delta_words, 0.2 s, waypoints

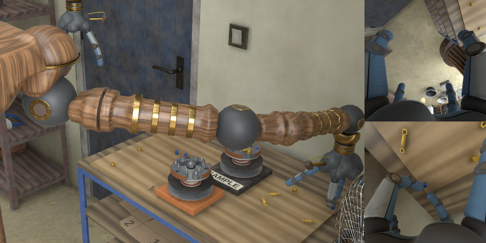R 491 860 1256, 0 100 0, 50 -1 87, 21, tips 0 -20 163, 146 0 157, 0 20 163, -145 0 158. L -386 587 1787, 0 100 0, 87 0 -50, 195, tips 0 110 179, 110 0 179, 0 -110 179, -110 0 179. Camera 900, 1 43 90, 100 -2 0

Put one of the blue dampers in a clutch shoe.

R left 1 down 2 near 1 open 1t500500500i501500499m500500500r500500500 L right 0 tipaway 0
